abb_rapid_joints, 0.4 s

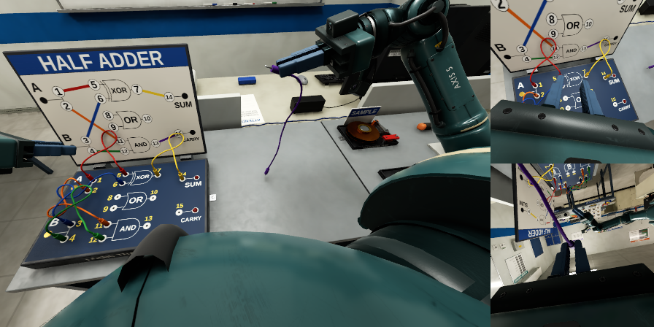R joints 23 64 10 119 -53 71 -34, 387 -223 403, 28 91 -30, -96 29 0, 11. L joints 85 73 -81 115 88 -50 3, 510 241 258, 55 -45 -71, -64 -77 0, 30. Torso joints 411. Base. Head -22 50. Camera 101 -29 535, 60 -24 -77, -38 -93 0
T_ROB_R: MoveAbsJ [22.7,64.2,9.5,119.1,-53.2,70.6,-33.8], vmax, fine, tool0;
T_ROB_R: g_MoveTo 10.6;
T_ROB_L: MoveAbsJ [85.3,72.7,-81.1,114.7,88.4,-49.8,2.9], vmax, fine, tool0;
T_ROB_L: g_MoveTo 29.6;
Set_torso [411.5];
Set_base [0.0,0.0,0.0];
Set_head [-22.3,50.0];

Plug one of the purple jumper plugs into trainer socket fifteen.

T_ROB_R: MoveAbsJ [27.9,63.3,5.2,119.0,-47.5,77.4,-37.1], vmax, fine, tool0;
T_ROB_R: g_MoveTo 0.0;
T_ROB_L: MoveAbsJ [85.4,72.8,-81.1,114.7,88.4,-49.8,3.0], vmax, fine, tool0;
Set_base [-0.1,0.2,0.0];
